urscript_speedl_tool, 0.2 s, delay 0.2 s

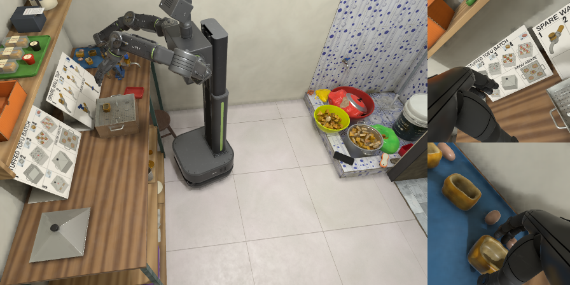R -805 1234 1754, 0 100 0, -28 0 96, 54, tips 12 6 105, 20 73 106, 5 73 106, -8 34 55, -18 33 50. L -476 830 993, 0 100 0, 91 0 42, 81, tips 13 10 103, 18 -89 104, 3 -90 105, -11 -90 102, -24 -88 86. Base. Camera 1266, 0 80 60, 100 0 0

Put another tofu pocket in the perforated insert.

speedl(in_tool([0.000, 0.000, 0.000, 0.00, 0.00, 0.00]), a=5) # right
rq_move(102) # right
set_thumb([-0.001, 0.026, 0.000]) # right
set_index([0.000, -0.011, 0.000]) # right
set_middle([0.000, -0.026, 0.000]) # right
set_ring([0.000, 0.000, 0.000]) # right
set_little([0.000, 0.000, 0.000]) # right
speedl(in_tool([0.000, 0.000, 0.000, 0.00, 0.00, 0.00]), a=5) # left
rq_move(0) # left
set_thumb([0.000, 0.000, 0.000]) # left
set_index([0.000, 0.000, 0.000]) # left
set_middle([0.000, 0.000, 0.000]) # left
set_ring([0.000, 0.000, 0.000]) # left
set_little([0.000, 0.000, 0.000]) # left
set_base([0.000, 0.000, 0.00])
